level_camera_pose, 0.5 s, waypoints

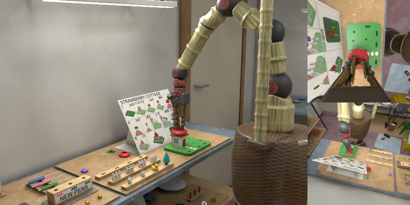R 130 510 1758, 0 100 0, 78 0 -63, 20. Base. Camera 645, 0 21 98, 100 1 0
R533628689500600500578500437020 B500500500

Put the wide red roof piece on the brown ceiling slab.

R532628690500600500578500437032
